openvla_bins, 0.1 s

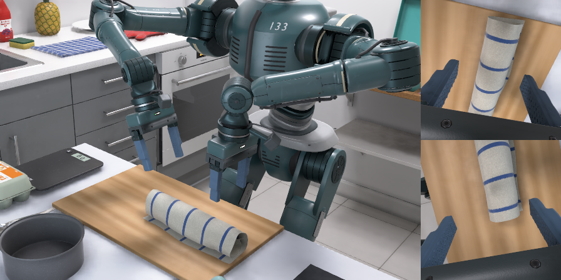R -109 43 1245, 26 95 15, -65 29 -70, 90. L 38 101 1128, -7 90 43, -66 28 -70, 76. Base. Camera 692, 3 -92 -40

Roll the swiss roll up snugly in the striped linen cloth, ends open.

133 137 129 127 128 129 115 128 136 134 129 129 127 83 128 128 128
